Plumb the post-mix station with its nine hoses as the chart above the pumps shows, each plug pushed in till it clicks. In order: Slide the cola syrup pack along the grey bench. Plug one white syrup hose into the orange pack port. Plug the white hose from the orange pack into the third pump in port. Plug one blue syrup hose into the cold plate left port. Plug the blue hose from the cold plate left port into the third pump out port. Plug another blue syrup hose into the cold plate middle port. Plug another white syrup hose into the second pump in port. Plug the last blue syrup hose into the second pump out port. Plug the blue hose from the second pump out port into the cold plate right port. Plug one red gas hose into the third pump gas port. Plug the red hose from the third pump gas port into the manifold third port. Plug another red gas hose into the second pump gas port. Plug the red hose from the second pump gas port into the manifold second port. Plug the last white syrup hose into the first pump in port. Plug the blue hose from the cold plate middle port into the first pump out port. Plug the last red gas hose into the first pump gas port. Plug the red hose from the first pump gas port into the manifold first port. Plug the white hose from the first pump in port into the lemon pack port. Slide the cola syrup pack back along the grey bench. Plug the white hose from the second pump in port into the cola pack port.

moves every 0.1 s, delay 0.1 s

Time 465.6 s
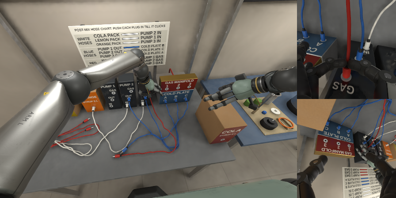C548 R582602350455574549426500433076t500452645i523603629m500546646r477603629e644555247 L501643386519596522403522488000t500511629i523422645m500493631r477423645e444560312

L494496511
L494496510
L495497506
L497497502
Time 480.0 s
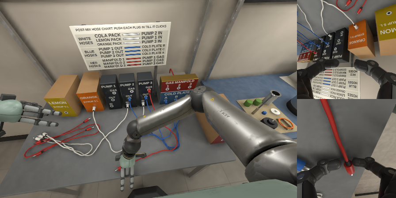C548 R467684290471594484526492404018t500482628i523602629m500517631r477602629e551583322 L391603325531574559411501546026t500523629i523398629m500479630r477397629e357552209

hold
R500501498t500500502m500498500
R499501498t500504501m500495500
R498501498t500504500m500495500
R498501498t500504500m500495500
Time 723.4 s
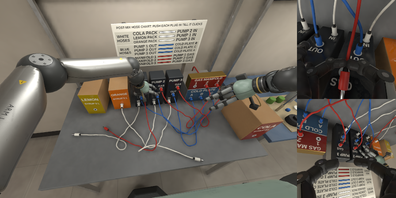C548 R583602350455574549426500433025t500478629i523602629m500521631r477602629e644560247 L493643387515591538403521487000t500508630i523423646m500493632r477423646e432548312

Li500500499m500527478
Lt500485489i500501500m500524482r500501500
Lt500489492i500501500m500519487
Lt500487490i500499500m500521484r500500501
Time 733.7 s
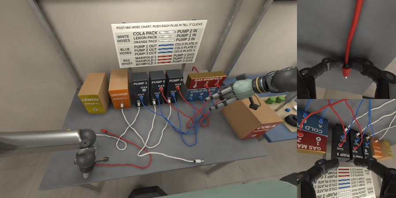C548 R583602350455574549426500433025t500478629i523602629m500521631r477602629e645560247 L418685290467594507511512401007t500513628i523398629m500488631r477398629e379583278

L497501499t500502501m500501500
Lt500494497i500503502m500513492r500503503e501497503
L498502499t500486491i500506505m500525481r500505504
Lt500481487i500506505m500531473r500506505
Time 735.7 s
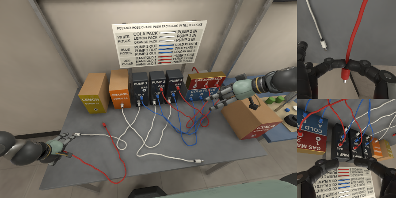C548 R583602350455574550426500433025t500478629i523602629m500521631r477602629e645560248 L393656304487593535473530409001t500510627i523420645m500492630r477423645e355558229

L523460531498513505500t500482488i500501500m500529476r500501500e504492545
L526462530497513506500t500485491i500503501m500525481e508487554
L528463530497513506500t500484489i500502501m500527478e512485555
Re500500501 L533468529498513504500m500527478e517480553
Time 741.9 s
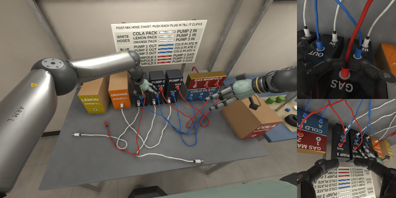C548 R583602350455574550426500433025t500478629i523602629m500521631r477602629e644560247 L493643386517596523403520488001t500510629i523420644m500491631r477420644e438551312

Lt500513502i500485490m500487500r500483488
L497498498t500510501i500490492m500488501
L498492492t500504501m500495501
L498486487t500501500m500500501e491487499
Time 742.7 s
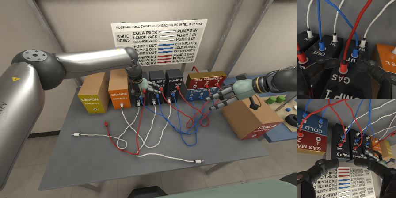C548 R583602349455574549426500433025t500478629i523602629m500521631r477602629e644560247 L492636381517596523403520487026t500522629i523399631m500479631r477397629e431544311

L498494493
L499497497
hold
hold
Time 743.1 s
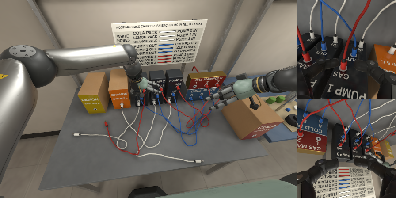C548 R583602350455574549426500433025t500478629i523602629m500521631r477602629e644560247 L492633378517596523403520487026t500522629i523399631m500479631r477397629e429542311

L496490491
L490482482501501500500
L476480478503503501500
L463482477504505502500
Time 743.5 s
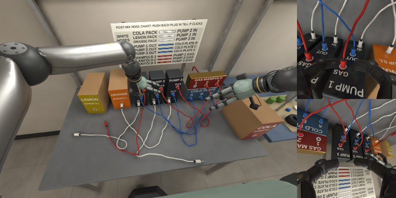C548 R583602349455574549426500433025t500478629i523602629m500521631r477602629e644560246 L490629374517596524403520488026t500522629i523399631m500479631r477397629e424539309

L455485478505507502500
L453489480506507502500e454489479
L452490480506507502500
L453488479506507502500
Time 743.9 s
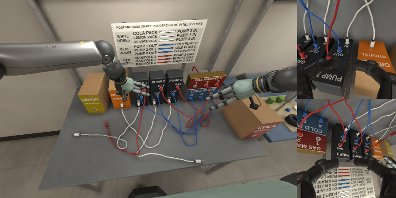C548 R583602350455574549426500433025t500478629i523602629m500521631r477602629e645560247 L473623366517594530402518498026t500522629i523399630m500479631r477397629e404534302

L454488479506507502500
L453488479506507502500e457496464
L451489479506508502500e458498460
L452490480506508501500e461502457
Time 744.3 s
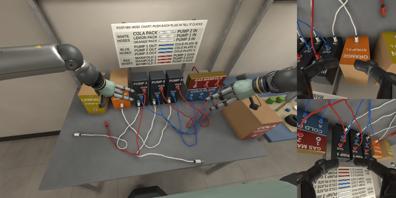C548 R583602350455574549426500433025t500478629i523602629m500521631r477602629e645560247 L453618357517591537402515511026t500522629i523399630m500479631r477397629e383532287

L451490480506507501500
L451490479506507501500
L451489479507508501500
L452489479507508500500
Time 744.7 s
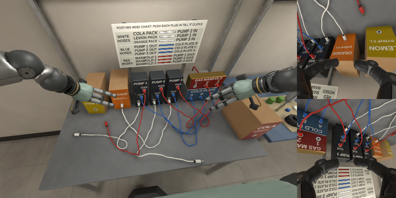C548 R583602350455574549426500433025t500478629i523602629m500521631r477602629e645560247 L432614349520588543403511523026t500522629i523399630m500479631r477397629e367535266

L452488479507507500500
L453489479507507500500
L454489478507507500500
L456489476507507500500
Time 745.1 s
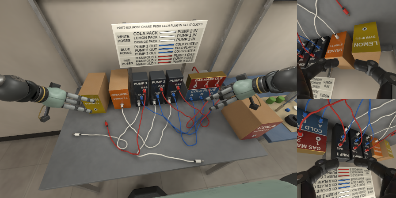C548 R583602350455574549426500433025t500478629i523602629m500521631r477602629e645560247 L412609340525583550407508535026t500522629i523399630m500479631r477397629e356544240

L459489473508507501500
L464490473508506501500
L473492477507504500500
L482493483505502500500
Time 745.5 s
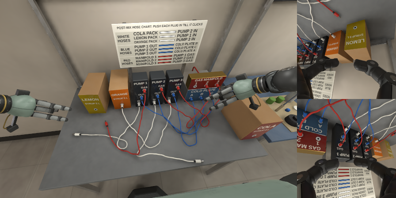C548 R583602350455574549426500433025t500478629i523602629m500521631r477602629e645560247 L394605330530577557411502545026t500522629i523399630m500479631r477397629e355554217

L491496491e503511489
Le501506498
L500499500
hold
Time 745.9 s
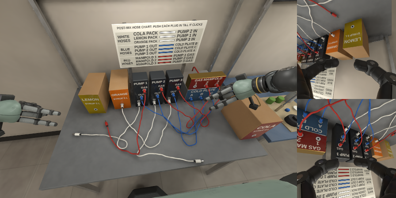C548 R583602350455574549426500433025t500478629i523602629m500521631r477602629e645560248 L389603326531574560411500546026t500522629i523399630m500479631r477397629e356559210

hold
hold
L501500498
L501500498
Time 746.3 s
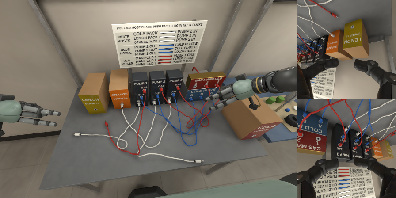C548 R583602350455574549426500433025t500478629i523602629m500521631r477602629e645560247 L389603326531574559411500546026t500522629i523399630m500479631r477397629e356559210

hold
hold
B500501500
B500509500
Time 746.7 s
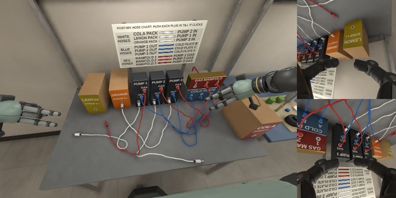C548 R583602350455574549426500433025t500478629i523602629m500521631r477602629e645560247 L389603325531574559411500546026t500522629i523399630m500479631r477397629e356559210

L500499499 B500523500
B500533500
B500531500
B500518501
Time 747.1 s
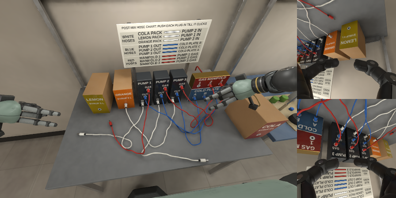C548 R582603350454574549426500432025t500478629i523602629m500521631r477602629e646560248 L389603325531574559411500546026t500522629i523399630m500479631r477397629e357559210

hold
hold
hold
hold
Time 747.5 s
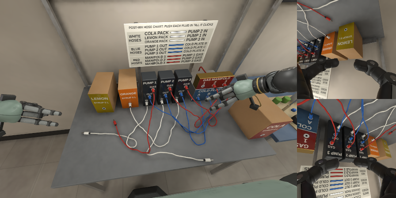C548 R584603350455574550426500433025t500478629i523602629m500521631r477602629e645560247 L390603326531574559411500546026t500522629i523399630m500479631r477397629e356559210

hold
hold
hold
hold
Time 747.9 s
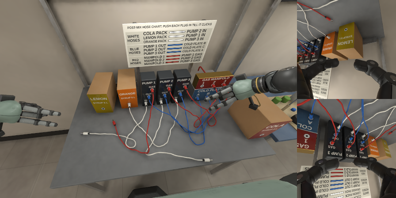C548 R583602350455574549426500433025t500478629i523602629m500521631r477602629e646560248 L390604325531574559411501546026t500522629i523399630m500479631r477397629e357559210

hold
R491507503498500500500
R476513507496500500500
R462519510494500500500
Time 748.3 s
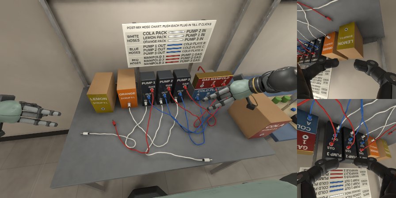C548 R580604351455575548426499433025t500478629i523602629m500521631r477602629e644559249 L389603325531574559411500546026t500522629i523399630m500479631r477397629e355559210

R454522510493501500500
R451523508493501499500
R451523505494501499500
R450523501494502499500e477478551
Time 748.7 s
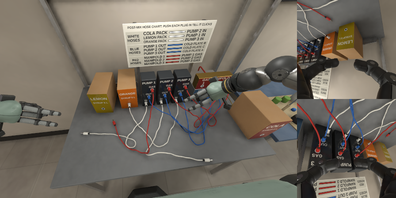C548 R561614355456580540425492434025t500478629i523602629m500521631r477602629e642549267 L389603325531574559411500546026t500522629i523399630m500479631r477397629e356559210

R449522498495502499500e472481551
R449520497496502499500e469486549
R449521495496503500500e466491547
R449521495497503500500
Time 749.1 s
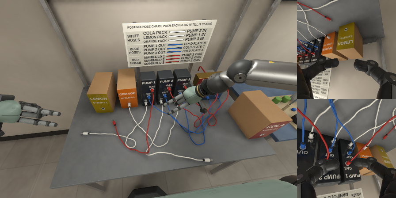C548 R538624355458584535423488437025t500478629i523602629m500521631r477602629e630540289 L389603325531574559411500546026t500522629i523399630m500479631r477397629e356559210

R450521494497503499500
R449520494496502499500
R449520494496502500500e450503539
R449521494496503500500e448505535
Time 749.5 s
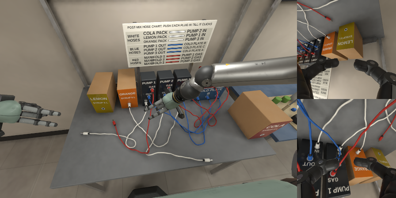C548 R516634353461587531420485441025t500478629i523602629m500521631r477602629e612540308 L390603325531574559411500546026t500522629i523399630m500479631r477397629e356559210

R450520494497503500500e447508530
R449520493497502499500
R450519494497502499500
R449521494496503500500
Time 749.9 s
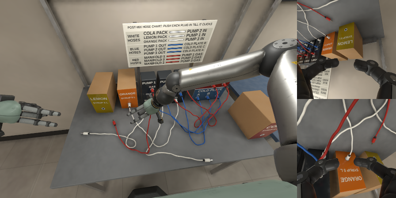C548 R494643350463589528418483445025t500478629i523602629m500521631r477602629e589543321 L390603325531574559411500546026t500522629i523399630m500479631r477397629e357559209

R450522494496503500500e446518512
R451522494496502500500e446518508
R451521495497502500500e448521504
R450521494497503500500e447521500
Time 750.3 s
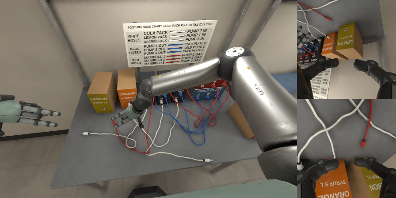C548 R471653348465591523416480450025t500478629i523602629m500521631r477602629e566551327 L390603325531574559411501546026t500522629i523399630m500479631r477397629e357559209

R451520494497503500500e448520496
R456524496497502500500e451524492
R463529499497501500500e457527489
R477528502e470524490
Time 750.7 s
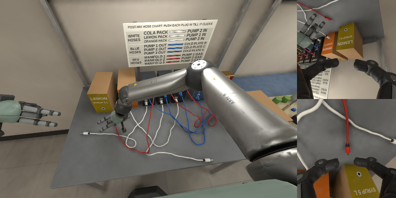C548 R451664347466592520414478454025t500478629i523602629m500521631r477602629e544560326 L390603325531574559411501546026t500522629i523399630m500479631r477397629e357560209

R490524503500501501500e483519492
R498513502
R501503500
hold
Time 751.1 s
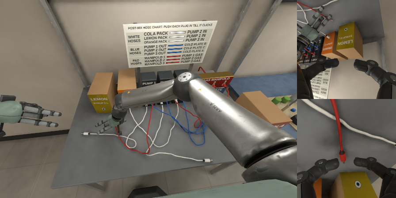C548 R446673348466592519414477455025t500478629i523602629m500521631r477602629e535569322 L390604325531574559411500546026t500522629i523399630m500479631r477397629e357559209

hold
R501499500
hold
R500503501t500503500m500496500
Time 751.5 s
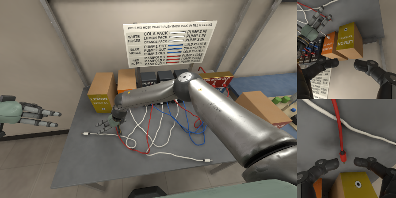C548 R446673348466592519414477455025t500478629i523602629m500521631r477602629e535569322 L390604325531574559411501546026t500522629i523399630m500479631r477397629e357559209

R499511504t500504500m500495500
R498518506t500504500
R497521506t500502499i500500501m500496498r500499501
R498519505t500508496i500498502m500487493r500496504
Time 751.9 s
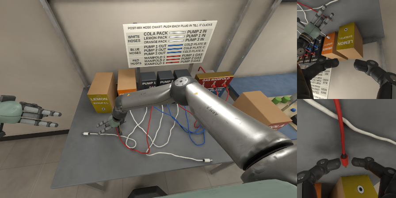C548 R445679350466592519414477455018t500481629i523602629m500516631r477602629e533572321 L390604325531574559411500546026t500522629i523399630m500479631r477397629e357559209

R499515503t500501500i500501500m500500501r500501500
R500510501t500503499i500498501m500495499r500499501
Rt500498502i500501499m500506504r500502498
hold
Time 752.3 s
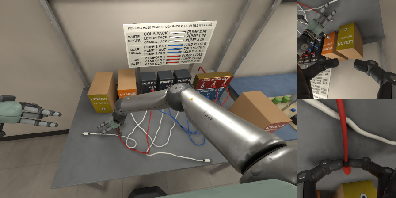C548 R444685352466592520414478455008t500485627i523601630m500511629r477600631e529577319 L390604325531574559411500546026t500522629i523399630m500479631r477397629e357559210

Rt500497503
Rt500496503r500503497
Rm500501500
Rt500502502m500496500r500502498
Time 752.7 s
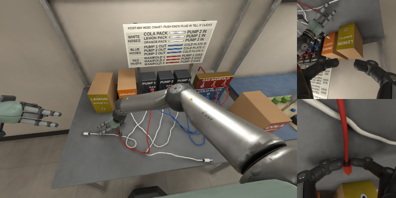C548 R444685352466592520413478455013t500485627i523603629m500515631r477600631e529577319 L390604325531574559411500546026t500522629i523399630m500479631r477397629e357559210

R501501500t500504502m500495500
R500500501m500495500
R499500501t500503501m500494500
Rt500499500m500498499
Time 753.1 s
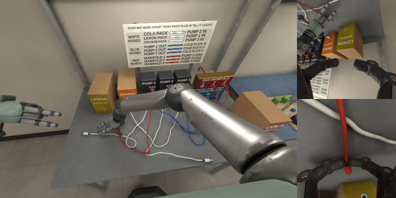C548 R444684353466592520413478455006t500488628i523603629m500511631r477600632e529577318 L390604325531574559411501546026t500522629i523399630m500479631r477397629e357559210

R500500500t500507496i500497503m500486491r500501499
Rt500515490i500494505m500475480r500498501
Rt500520485i500494505m500469472r500495504
R501500499i500494505m500470474r500494505
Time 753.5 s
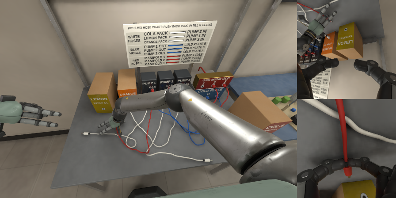C548 R444685353466592519414478455003t500489628i523599632m500509630r477597634e529577318 L390604325531574559411501546026t500522629i523399630m500479631r477397629e357559209

Rt500516489i500494505m500473479r500495504
Rt500513492i500493505m500477484r500495503
Rt500511493i500493505m500480487
Rt500510494i500493504m500482489
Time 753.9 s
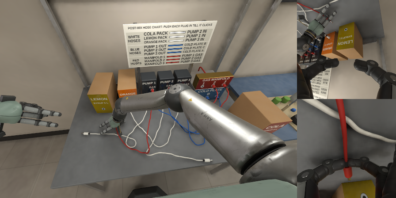C548 R444685353466592519414478455002t500490628i523592638m500509630r477588640e529577318 L390604325531574559411500546026t500522629i523399630m500479631r477397629e357559209

Rt500512493i500493504m500479486
Rt500514491i500494504m500476483
Rt500516489i500493504m500474479r500505497
Rt500518487i500494503m500472476
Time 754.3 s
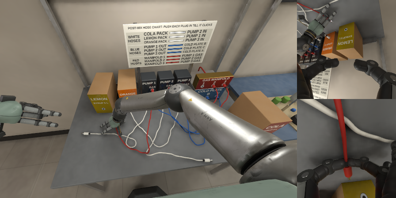C548 R444685353466592519414477455002t500490628i523588641m500509631r477583644e529577318 L390604325531574559411501546026t500522629i523399630m500479631r477397629e357559209

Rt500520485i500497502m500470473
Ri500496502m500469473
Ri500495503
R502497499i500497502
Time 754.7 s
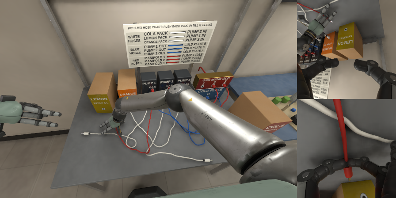C548 R444685353466592519414477455001t500490628i523587641m500509630r477588641e529577318 L390604325531574559411501546026t500522629i523399630m500479631r477397629e357559209

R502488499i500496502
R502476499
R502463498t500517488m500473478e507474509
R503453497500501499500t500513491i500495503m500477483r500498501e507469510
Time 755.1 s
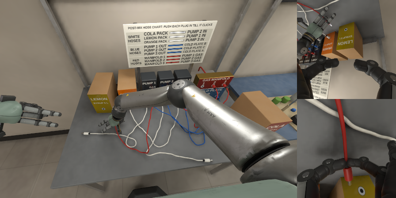C548 R444678353466592519414477455000t500491628i523583643m500508630r477588641e531574320 L390604325531574559411501546026t500522629i523399630m500479631r477397629e357559209

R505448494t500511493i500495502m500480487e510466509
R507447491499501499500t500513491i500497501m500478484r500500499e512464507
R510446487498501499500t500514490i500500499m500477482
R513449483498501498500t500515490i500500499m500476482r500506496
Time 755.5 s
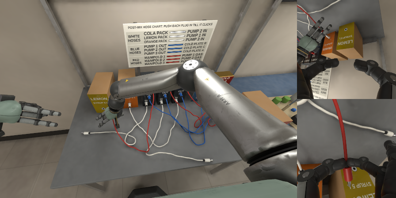C548 R446655349467592519413478456000t500490628i523578645m500508631r477583644e536559324 L390603325531574559411501546026t500522629i523399630m500479631r477397629e357560209

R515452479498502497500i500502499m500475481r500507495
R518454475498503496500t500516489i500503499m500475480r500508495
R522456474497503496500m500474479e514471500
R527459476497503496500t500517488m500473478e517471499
